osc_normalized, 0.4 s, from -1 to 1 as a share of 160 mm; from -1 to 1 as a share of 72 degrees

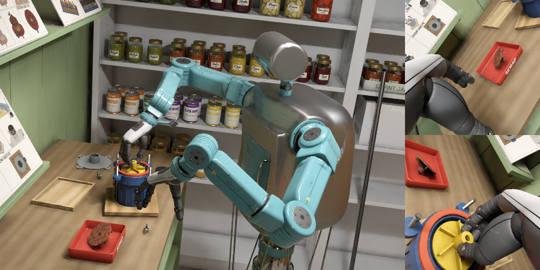R 486 -190 1025, 0 0 -100, 96 29 0, 13, tips 15 31 124, 24 60 126, 6 58 125. L 513 271 1092, 0 0 -100, -71 71 0, 95, tips 15 9 124, 21 -98 126, 4 -103 126. Base. Camera 861 1459 1760, -33 -88 -35, -94 31 9

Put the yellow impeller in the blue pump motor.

[0.000, 0.000, -0.113, 0.000, 0.000, 0.000, 1.00, 0.000, 0.000, 0.000, 0.000, 0.000, 0.000, 0.000, 0.000, 0.000, 0.000, 0.000, 0.000, 0.000, 0.000, 0.000, -0.98, 0.000, 0.000, 0.000, 0.000, 0.000, 0.000, 0.000, 0.000, 0.000, 0.000, 0.000, 0.000]
